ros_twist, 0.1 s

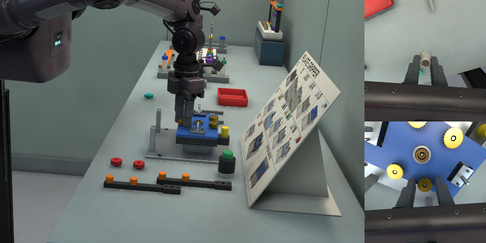R 491 -75 82, 0 -1 -100, 61 -80 0, 33. L 441 305 183, 0 0 -100, -35 -94 0, 17. Base. Camera 653 -1411 525, -12 94 -32, 99 14 6

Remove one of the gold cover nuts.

right_twist: {linear: {x: 0.000, y: 0.000, z: 0.000}, angular: {x: 0.04, y: 0.01, z: -0.01}}
right_gripper: {position: 0.000}
left_twist: {linear: {x: 0.000, y: 0.000, z: 0.000}, angular: {x: 0.00, y: 0.00, z: 0.00}}
left_gripper: {position: 0.000}
cmd_vel: {linear: {x: 0.000, y: 0.000}, angular: {z: 0.00}}
